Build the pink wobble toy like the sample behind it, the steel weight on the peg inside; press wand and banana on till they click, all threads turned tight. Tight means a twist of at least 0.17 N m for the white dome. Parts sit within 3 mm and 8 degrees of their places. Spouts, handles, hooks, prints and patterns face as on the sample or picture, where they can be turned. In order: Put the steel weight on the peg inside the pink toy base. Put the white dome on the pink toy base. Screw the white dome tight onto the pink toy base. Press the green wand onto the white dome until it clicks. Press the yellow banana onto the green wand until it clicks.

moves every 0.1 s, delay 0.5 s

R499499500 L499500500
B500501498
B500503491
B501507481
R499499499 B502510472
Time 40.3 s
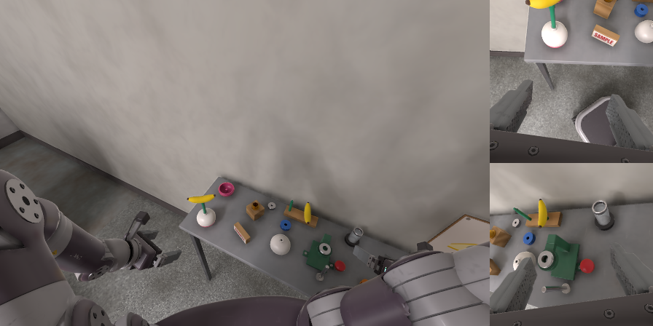C545 R601668320491569572595528486094e599559277 L441657324531581551582505443094e434545278

B502513463
B502516454
B503520446
B504522439
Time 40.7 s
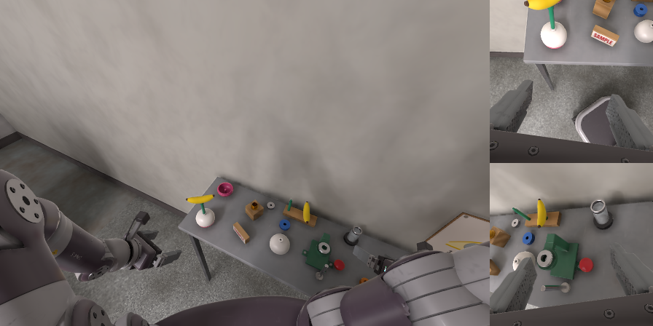C545 R600668320490569572595528486094e599559277 L441657324530581551582505443094e434545277

B504524433
B504526427
B505527423
B505529419
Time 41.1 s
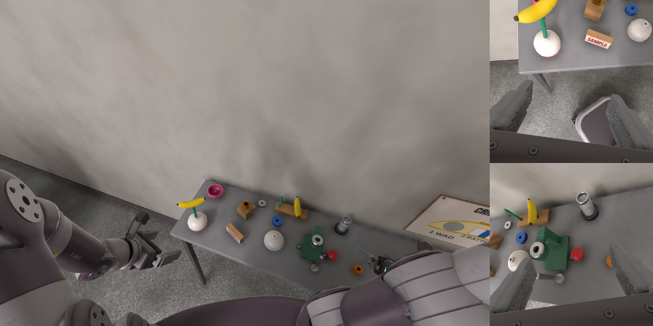C545 R600668320490569572595528486094e599559279 L441657324530581551582505443094e434545276

B506529417
B506530415
B506530415
B505530416
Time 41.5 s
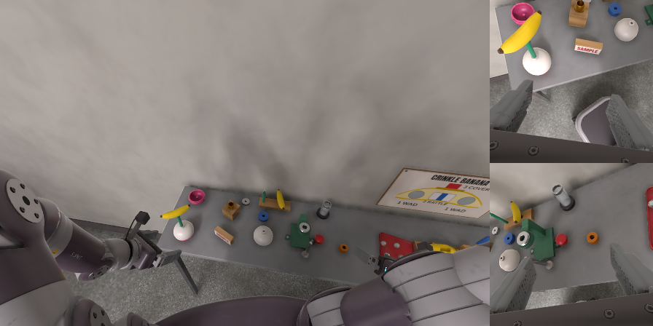C545 R601668320490569572595528486094e599559277 L441657324530581550582505443094e434545278

B505529419
B505528421
B505526425
B504525430
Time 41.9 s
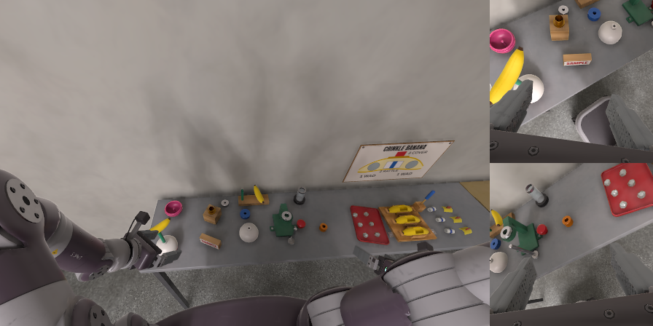C545 R601668320490569572595528486094e600559280 L441657324531581551582505443094e435545276

B504523437
B503520444
B503517451
B502514459
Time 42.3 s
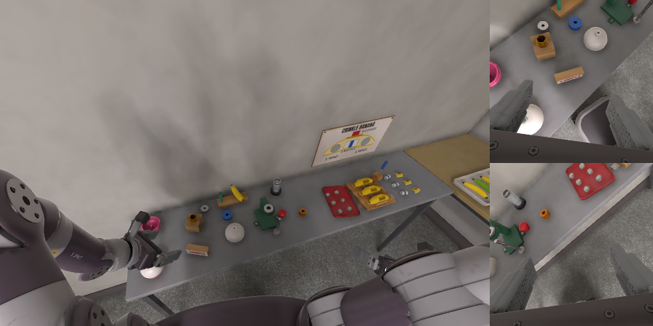C545 R601667320491569572595528486094e600559280 L441657324531581551582505443094e435545276

B502511468
B501508477
B500505487
hold
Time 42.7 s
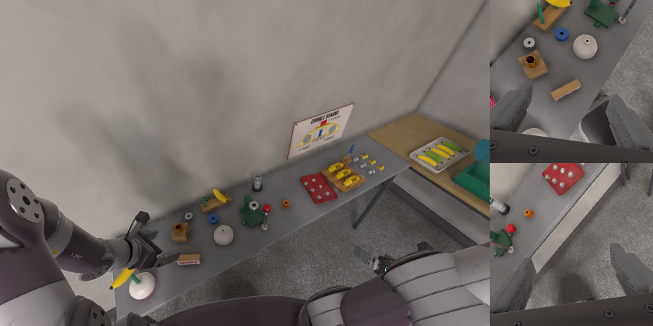C545 R601667320491569572595528486094e600559279 L441657324531581550582505443094e435545277

hold
hold
hold
hold
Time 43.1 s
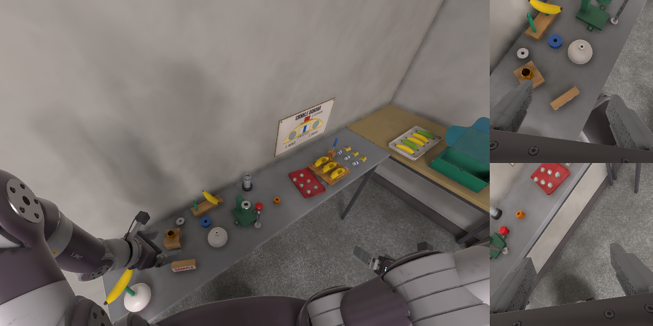C545 R601668320491569572595528486094e599559277 L441657324531581550582505443094e435545277

hold
L507492506500504503460
L515483513500509506500
L523476518499513508500
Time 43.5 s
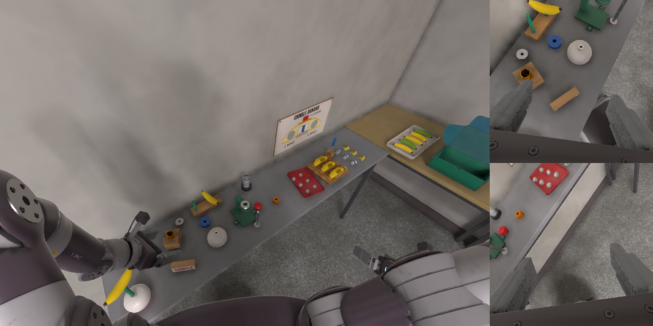C545 R601668320491569572595528486094e599559277 L441657324531581551582505443094e434545278

L527472521499515509500
L528470524499516509500
L527470525499517509500e516490492
L523473527499517508500e511495497
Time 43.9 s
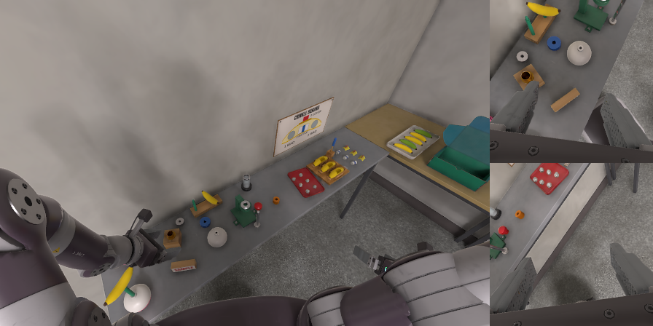C545 R601667320491569572595528486094e599559277 L443655326530582549580507440064e436544277

L518476529499517508500
L512481533499517508500
L505487537500517508500
L498494541500518508500
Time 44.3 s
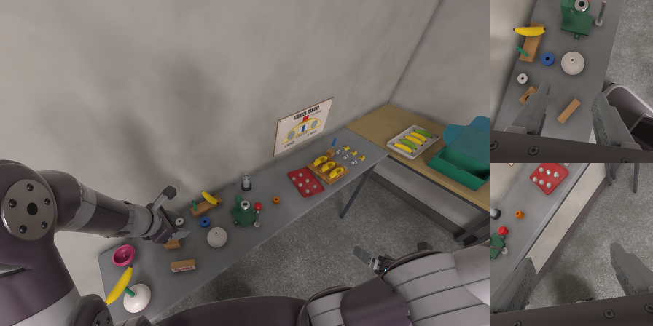C545 R601668320491569572595528486094e599559277 L454643335528586542563516424054e445537274

L492499543499518508500
L487507539499517507500
L485514533499517507500
L483523525500517507500
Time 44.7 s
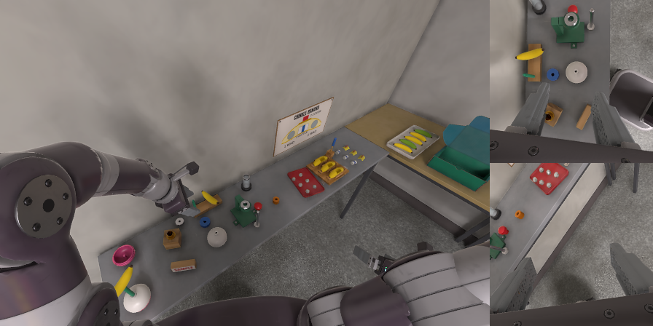C545 R601668320491569572595528486094e599559277 L462634348526591533541521411054e449536276

L482530518500518507500
L481538510499518506500
L480543505499518506500
L479546503499518506500
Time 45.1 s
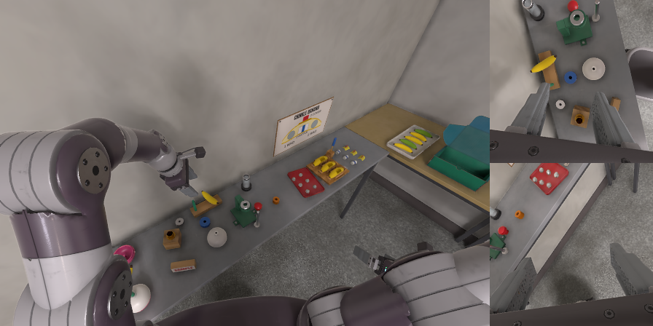C545 R601668320491569572595528486094e599559276 L458635365523594525514522404054e448542291

L479547502499518507500
L479547501499517506500
L479546501499517506500
L479546501499518506500
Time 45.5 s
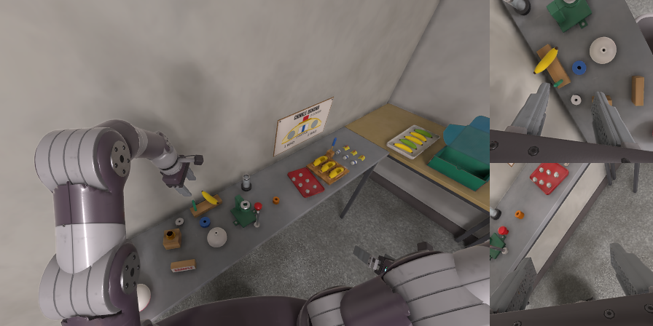C545 R601668320491569572595528486094e599559276 L452649372519597518487520403054e446551305

L479546502498518506500
L479547502498518505500
L479547501498518505500
L479547501498518505500
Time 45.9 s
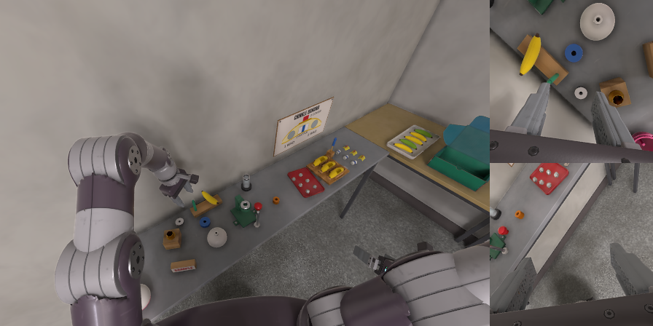C545 R601668320491569572595528486094e599559276 L443668374514598511461515409054e442563316

L479545501498518505500
L483537501498515504500
L487527500499511503500
L493515499500506502500
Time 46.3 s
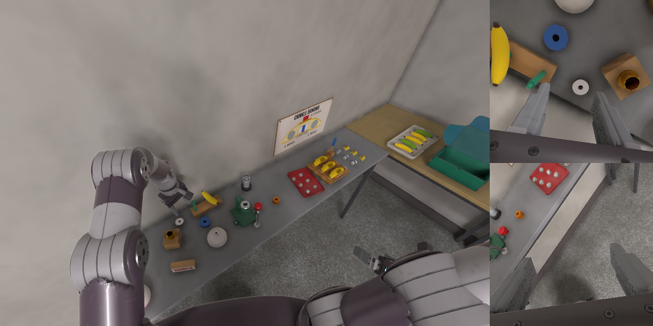C545 R601668320491569572595528486094e599559276 L435687376508600505437508422054e438578325

L497506499
hold
hold
hold
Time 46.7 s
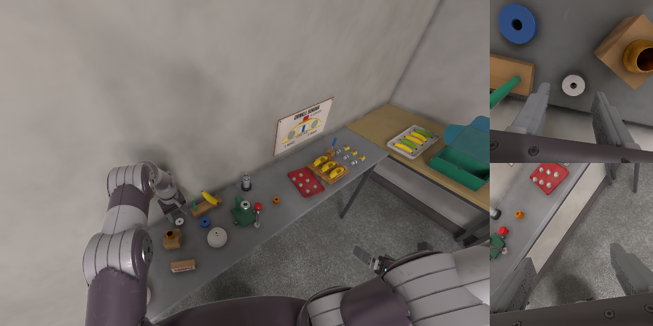C545 R601668320491569572595528486094e599559276 L428704377501600500421501439054e435595331

hold
hold
L499499498
hold
L499499498
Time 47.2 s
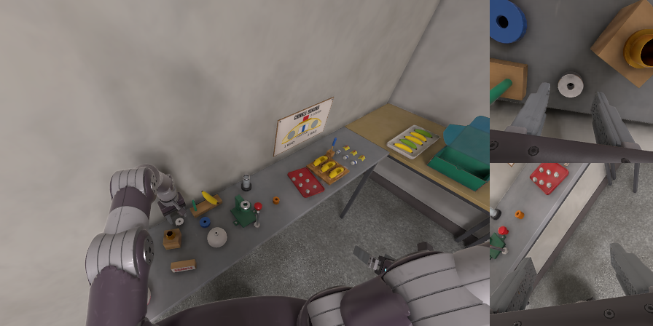C545 R601668320491569572595528486094e599559276 L426707377500600500419500442054e435599331

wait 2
L500509500500501500500
L501518500
L501520500
L501514500
L500507499
